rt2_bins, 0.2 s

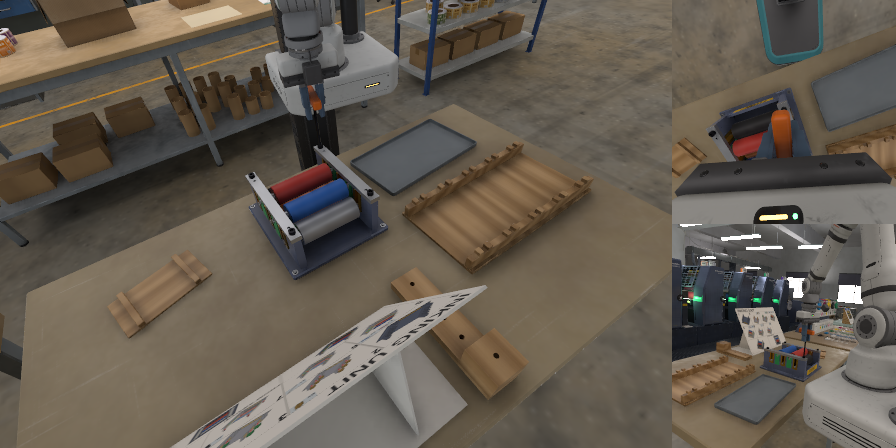R 384 -115 194, -1 0 -100, 6 100 0, 17. Base. Camera 1034 -272 552, -66 17 -73, 35 93 -9

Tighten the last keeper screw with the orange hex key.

0 128 128 128 128 128 126 255 128 128 128
